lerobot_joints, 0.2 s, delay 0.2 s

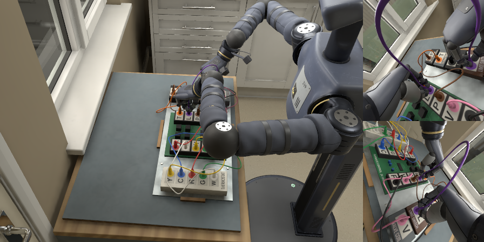R joints 71 72 -75 140 61 -61 38, 401 -182 79, 1 1 -100, 82 57 1, 0, tips 14 39 124, 24 55 125, 6 52 124, -10 41 60, -21 40 55. L joints 96 19 -101 109 58 -60 67, 485 -66 79, 1 -1 -100, -82 58 -1, 0, tips 14 -38 124, 25 -52 125, 6 -46 123, -10 -41 60, -22 -40 54. Torso joints 628. Base. Camera 445 889 977, 5 -70 -71, -100 -8 1
{"right_j1.pos": 70.5, "right_j2.pos": 72.1, "right_j3.pos": -75.3, "right_j4.pos": 139.9, "right_j5.pos": 61.4, "right_j6.pos": -60.8, "right_j7.pos": 37.7, "right_grip.pos": 0, "right_thumb_x.pos": 14.4, "right_thumb_y.pos": 39.1, "right_thumb_z.pos": 124.1, "right_index_x.pos": 23.7, "right_index_y.pos": 55.3, "right_index_z.pos": 125.4, "right_middle_x.pos": 5.9, "right_middle_y.pos": 51.7, "right_middle_z.pos": 123.6, "right_ring_x.pos": -9.9, "right_ring_y.pos": 41.2, "right_ring_z.pos": 60.1, "right_little_x.pos": -21.5, "right_little_y.pos": 40.1, "right_little_z.pos": 54.5, "left_j1.pos": 96.3, "left_j2.pos": 18.7, "left_j3.pos": -101.4, "left_j4.pos": 109.2, "left_j5.pos": 57.9, "left_j6.pos": -60.0, "left_j7.pos": 67.1, "left_grip.pos": 0, "left_thumb_x.pos": 13.9, "left_thumb_y.pos": -37.9, "left_thumb_z.pos": 124.0, "left_index_x.pos": 24.6, "left_index_y.pos": -51.5, "left_index_z.pos": 125.4, "left_middle_x.pos": 5.5, "left_middle_y.pos": -45.7, "left_middle_z.pos": 123.0, "left_ring_x.pos": -9.8, "left_ring_y.pos": -41.2, "left_ring_z.pos": 60.5, "left_little_x.pos": -21.6, "left_little_y.pos": -40.0, "left_little_z.pos": 54.5, "t1.pos": 628.0, "forward.pos": 0.0, "left.pos": 0.0, "turn_left.pos": 0.0}

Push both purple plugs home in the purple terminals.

{"right_j1.pos": 69.7, "right_j2.pos": 71.9, "right_j3.pos": -75.9, "right_j4.pos": 139.1, "right_j5.pos": 60.9, "right_j6.pos": -60.3, "right_j7.pos": 37.2, "right_grip.pos": 0, "right_thumb_x.pos": 15.5, "right_thumb_y.pos": 43.1, "right_thumb_z.pos": 122.9, "right_index_x.pos": 22.6, "right_index_y.pos": 51.7, "right_index_z.pos": 124.2, "right_middle_x.pos": 6.0, "right_middle_y.pos": 51.7, "right_middle_z.pos": 124.1, "right_ring_x.pos": -9.9, "right_ring_y.pos": 41.3, "right_ring_z.pos": 60.9, "right_little_x.pos": -21.3, "right_little_y.pos": 39.7, "right_little_z.pos": 54.8, "left_j1.pos": 95.5, "left_j2.pos": 18.5, "left_j3.pos": -102.0, "left_j4.pos": 108.5, "left_j5.pos": 57.7, "left_j6.pos": -59.7, "left_j7.pos": 66.8, "left_grip.pos": 0, "left_thumb_x.pos": 15.8, "left_thumb_y.pos": -44.0, "left_thumb_z.pos": 122.0, "left_index_x.pos": 23.1, "left_index_y.pos": -47.4, "left_index_z.pos": 124.1, "left_middle_x.pos": 6.1, "left_middle_y.pos": -47.7, "left_middle_z.pos": 123.8, "left_ring_x.pos": -9.8, "left_ring_y.pos": -41.3, "left_ring_z.pos": 60.6, "left_little_x.pos": -20.6, "left_little_y.pos": -40.0, "left_little_z.pos": 55.5, "t1.pos": 626.9, "forward.pos": 0.0, "left.pos": 0.0, "turn_left.pos": 0.0}
